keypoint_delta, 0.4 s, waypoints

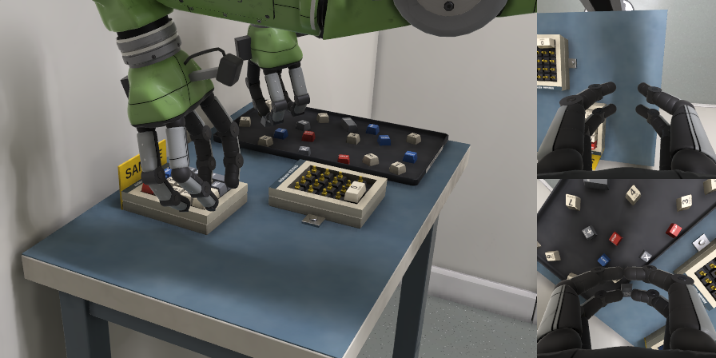R 26 397 1012, 13 99 6, 37 1 -93, 0, tips 18 -10 128, 18 5 127, -18 13 131, -18 -13 131. L -59 350 685, 32 94 -4, -42 11 -90, 30, tips 18 23 146, 18 -23 147, -18 -23 147, -18 23 147. Base. Camera 452, 1 44 90, 100 -2 0

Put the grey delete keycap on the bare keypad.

R574491399514500483495500481t500499500i500499500m500491496r500509496 L500500500501500504498501496t500500500i500500500m500500500r500500500 B500500500
